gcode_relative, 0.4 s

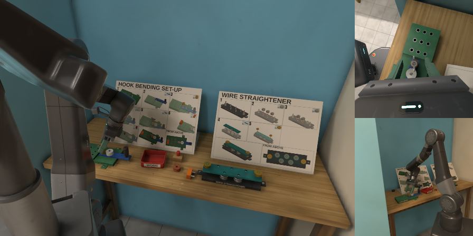R 437 -116 63, 13 48 -87, 97 -25 0, 57. Base. Camera -418 -97 659, 80 -35 -50, -39 -92 1

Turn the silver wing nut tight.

G91 G1 X0.5 Y-0.5 Z-0.7 A-14.0 B2.6 C29.5 S57.2
